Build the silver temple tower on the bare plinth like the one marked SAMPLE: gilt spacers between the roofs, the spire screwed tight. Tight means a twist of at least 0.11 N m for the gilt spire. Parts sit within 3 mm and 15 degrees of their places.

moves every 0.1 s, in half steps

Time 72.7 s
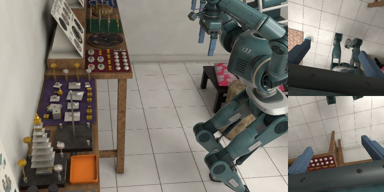C533 R572635642501600500517500401110e594614705 L570638550500600500483500599110e632614521

hold
B502501500
B508504500
B516508499
B524513499
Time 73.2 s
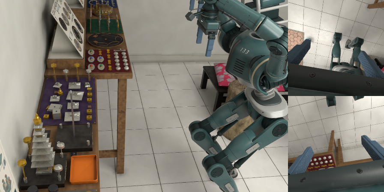C533 R568635639501600500516500401110e591614703 L566638548500600500483500599110e629614519

B532517499
B539520499
B546523499
B551525498
B555528498
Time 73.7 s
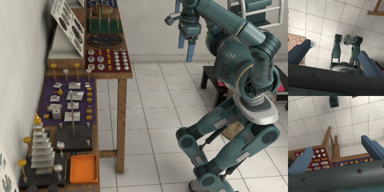C533 R547635624501600500516500401110e572614689 L544638533500600500483500599110e609614505

B558530498
B561531498
B564532498
B564532498
B563533498
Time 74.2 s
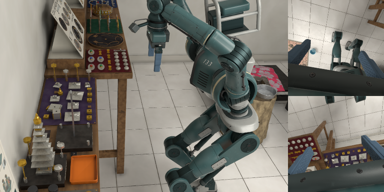C533 R517635603501600500515500401110e543614668 L513638511500600500484500599110e578614484

B561532498
B559530498
B555528498
B550525498
B545523499
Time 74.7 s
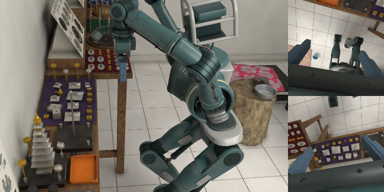C533 R492635585501600500515500401110e516614648 L488638494500600500485500599110e549614464

B539520499
B532516499
B525512499
B517508499
B508505500
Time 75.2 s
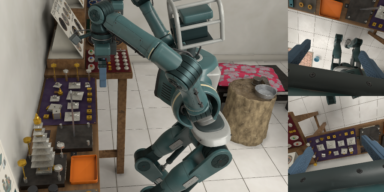C533 R477635575501600500514500401110e501614638 L472638484500600500485500599110e534614454

hold
hold
hold
hold
hold
hold
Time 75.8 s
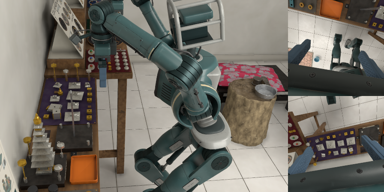C533 R477635575501600500514500401110e501614638 L473638484500600500485500599110e534614454

hold
E501511
E503535
E506565
E508584
E508582
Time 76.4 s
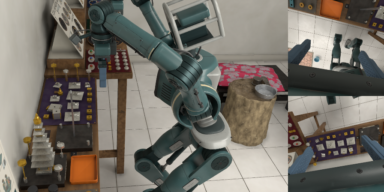C533 R477635575501600500514500401110e501614638 L473638484500600500485500599110e534614454

E506558
hold
hold
hold
hold
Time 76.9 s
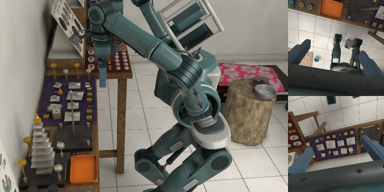C533 R477635575501600500514500401110e501614638 L473638484500600500485500599110e534614454

hold
hold
R492510499498506500468 L512502475496492501500
R480524495496516499500 L523504451493484503500
R461544492494528499500 L534508430493480505500
R445562490492540499500 L542514419493476503500
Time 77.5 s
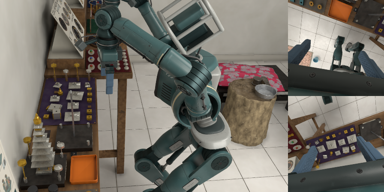C533 R471642574501600497499497400086e499616639 L478640473497600496474503596110e540615449

R431576488490550499500e480522511 L550520414496474501500
R427584486488554498500e480522509 L556524415498474502500e563534452
R425586485486556498500 L558530421500476502500e574528464
R425586485486556496500 L556534431502480500500e576520476
R423584487487556494500 L548534446504484499500e567516485
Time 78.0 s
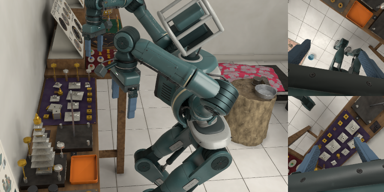C533 R452664570500599486451488414078e493623641 L493647452497600495454503589110e558623438

R423584485487556492500 L538530459504488499500e552514491
R423586485487554492500 L521518479502492498500e531508496
R423586487487554492500 L509506493e510500499
R423584487485556490500
R423584485486554488500
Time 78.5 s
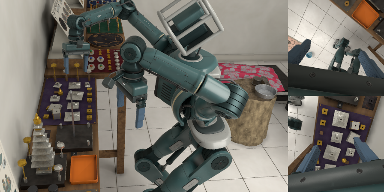C533 R432687567499597475414486450078e484632638 L497651448498600497449502586110e566625436

R423586485486554486500
R425586485486554486500
R425586487488552486500
R427586486488548486500
R439586487488542488500e468552467
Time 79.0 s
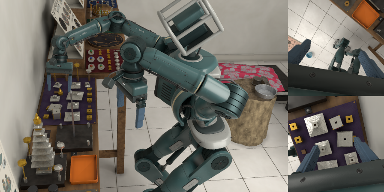C533 R413710563498594465400496495078e473646630 L497651448498600497449502586110e565625436

R453582491490536488500
R473562494495522493500
R486540496
R496516497 L500500500
R498506500500500502500
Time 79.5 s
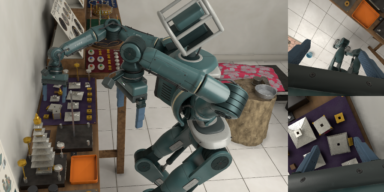C533 R408722562497593462400501509078e469654626 L497651448498600497449502586110e565625436

R500500500
hold
R500500500
R492508503
R485518506
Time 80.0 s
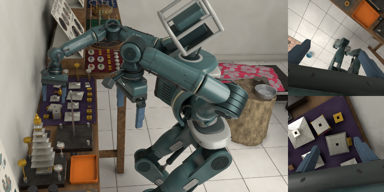C533 R407723563497593462400500509078e469655626 L497651448498600497449502586110e565625436

R487530504
R494540501
R498540500
R500532500
R500518500
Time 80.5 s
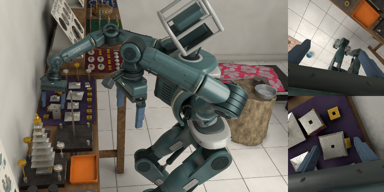C533 R406731563497593462400500509078e468660625 L497651448498600497449502586110e565625436

R500510500500500500460
R500504500498500500460
R500500500498500500460
R500500500500500500490
R500498500500500500490
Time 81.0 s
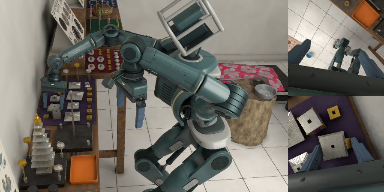C533 R406733563497592462400500509067e468661625 L497651448498600497449502586110e565625436

R500486500500500500490
R500470500
R502452500
R502446500
R502458502500508500500
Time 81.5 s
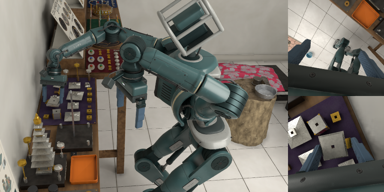C533 R406723563496592462400500509067e469657626 L497651448498600497449502586110e565625436

R502480502500518500500e507472505
R500494502500536500500e511470510
R498496502500552500500e510478516
R497498504500564500500e511482520
R499500506500572500500e510478514
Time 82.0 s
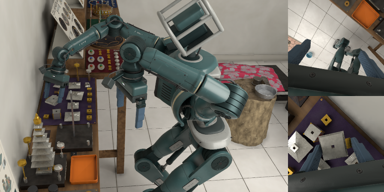C533 R406721564481592467413500550067e471650629 L497651448498600497449502586110e565625437

R501500506500576500500e509478507
R503500507500576500500e506482499
R501498504500576500500e503492494
R503498505500576500500e498494484
R504500503498576500500e495496477
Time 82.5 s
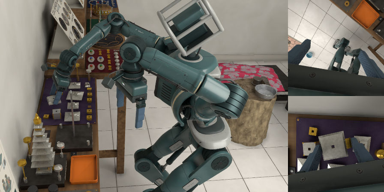C533 R406721566464592487465500594067e472647628 L497651448498600497449502586110e565625436

R503500505498576500500
R504500503500576500500e493496461
R504498503500576500500
R506500503500576500500
R506500503500572500500
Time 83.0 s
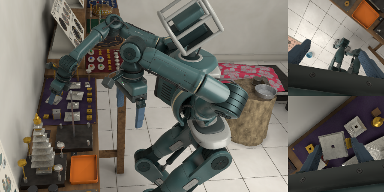C533 R407721566464592513533500594067e471645618 L497651448498600497449502586110e565625436

R504500503500562500500
R504502503500548500500
R504512503500530500500
R502526500500514500500
R500542498e490530499
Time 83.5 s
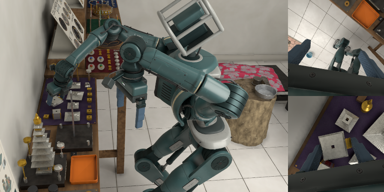C533 R408724567470592523560500580067e470648609 L497651448498600497449502586110e565625436

R498550498e487544506
R500542500e491536509
R500526500
hold
R500502500
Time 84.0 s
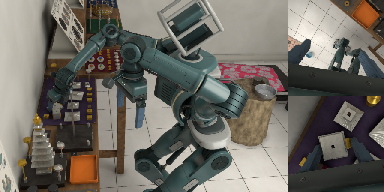C533 R408733567469592523560500580067e467655610 L497651448498600497449502586110e565625437

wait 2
R500498500498500500514
R500494500500500500511
R500484500500500500500
R500474500
R500462502
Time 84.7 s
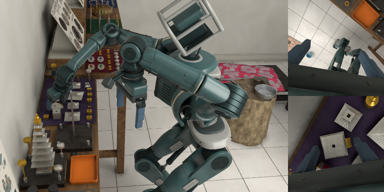C533 R408730567469592523560500580078e468653611 L497651448498600497449502586110e565625436

R500456502500496500488
R500470500496478499500
R498488498492460499500
R498498498488442498500
R497496495488430502500
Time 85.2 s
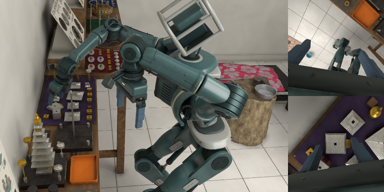C533 R408724567466593513543503590066e469650620 L497651448498600497449502586110e565625436

R496494497487426506500
R496496497488424512500
R496498497489424519500e517516569
R497498495490426525500
R497496493492430529500
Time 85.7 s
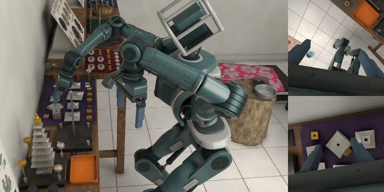C533 R407722565460587473468514594066e473654638 L497651448498600497449502586110e565625436

R497500493491432533500
R497502495493436535500
R498504498495446536500
R499504496496462526500
R501504496498476516500
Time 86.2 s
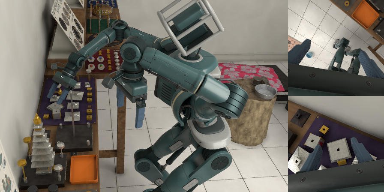C533 R407723564457573446424502564066e477664650 L497651448498600497449502586110e565625436

R498504500499488508500
R500502500
hold
hold
hold
R500508500
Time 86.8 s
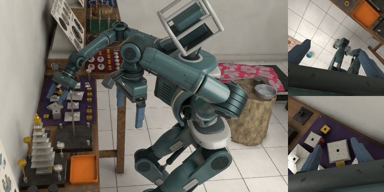C533 R406723564457571444420500560066e477666651 L497651448498600497449502586110e565625436

R500518500
R500530500
R500536500
R500532500
R500522500
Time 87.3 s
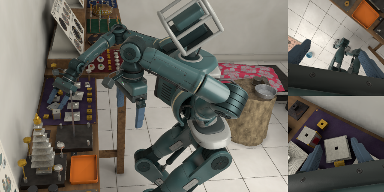C533 R407730564458571444420500560066e476669650 L497651448498600497449502586110e565625436

R500512502
R500506502
hold
R500500500500500500460
R500500500498500500460
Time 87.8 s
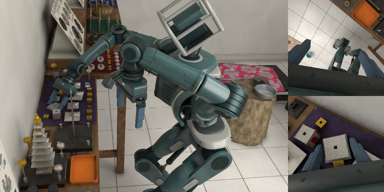C533 R407732564457571444420500560056e476670650 L497651448498600497449502586110e565625436

R500500500498500500460
R500502500500500500490
R500500500500500500490
R500490500500502500490
R500474500500506500500
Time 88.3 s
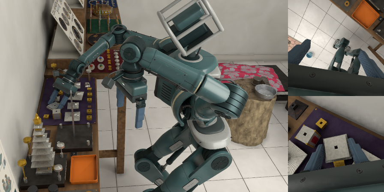C533 R407731564457571444421500561055e476670650 L497651448498600497449502586110e565625436

R500446500500512500500e504462501
R502422498500518500500e508446501
R509404493500522500500e510440499
R516400486500524500500e511440495
R525400479500528500500
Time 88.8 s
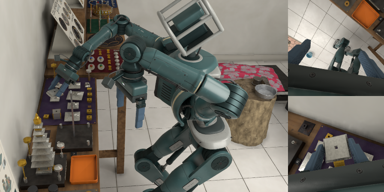C533 R409708562447571453433500575055e479657650 L497651448498600497449502586110e565625436

R534406473500530500500
R546414462500530500500
R553422455500528500500
R560432450498526500500
R566440447498526500500e504438442
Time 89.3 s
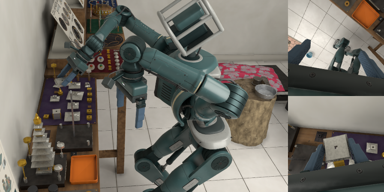C533 R422688551437571468455500589055e480642642 L497651448498600497449502586110e565625436

R569442443500526500500
R569442443500526500500
R569444443500524500500
R567446443500522500500
R566450437498522498500
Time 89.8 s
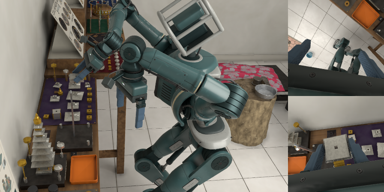C533 R438674538431571482474500597055e482626623 L497651448498600497449502586110e565625436

R560458430498522498500e526456405
R547474426500516500500
R531490426500508502500
R516500442
R507502465500500500500
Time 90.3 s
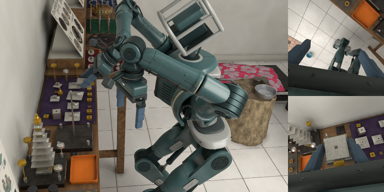C533 R449668519430571490486500599055e487620600 L497651448498600497449502586110e565625436

R502502484
hold
hold
hold
hold
R490500497
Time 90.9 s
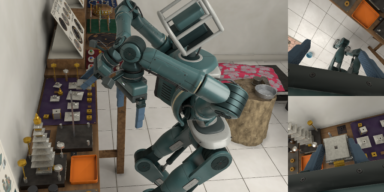C533 R449668518430571490486500599055e487621598 L497651448498600497449502586110e565625436

R477502491
R458504480
R449506475
R457504478
R470502486
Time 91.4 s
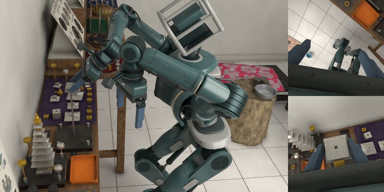C533 R439670513430571490486500599055e485625593 L497651448498600497449502586110e565625436

R485500494
hold
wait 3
R500500500
R500504500
R500510500
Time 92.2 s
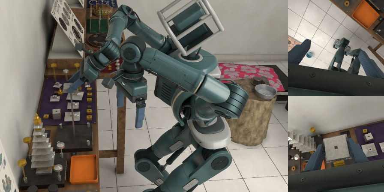C533 R438670512430571490486500599055e484626593 L497651448498600497449502586110e565625436

R500512500
R500512500
R500510500
R500510500
R500512500
